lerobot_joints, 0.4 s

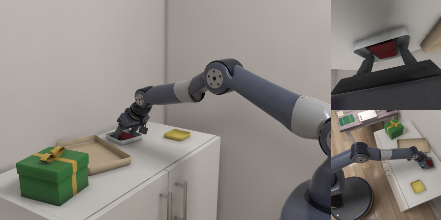R joints 9 80 25 -5 37 8, 857 -143 25, 60 -15 -78, 25 97 1, 67. Torso joints 464. Camera -10 902 494, 52 -81 -26, -84 -55 1
{"j1.pos": 9.5, "j2.pos": 79.7, "j3.pos": 24.9, "j4.pos": -4.6, "j5.pos": 37.2, "j6.pos": 7.7, "grip.pos": 61, "t1.pos": 464.4}

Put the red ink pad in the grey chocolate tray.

{"j1.pos": 9.4, "j2.pos": 79.9, "j3.pos": 24.3, "j4.pos": -4.6, "j5.pos": 37.5, "j6.pos": 7.7, "grip.pos": 75, "t1.pos": 464.4}
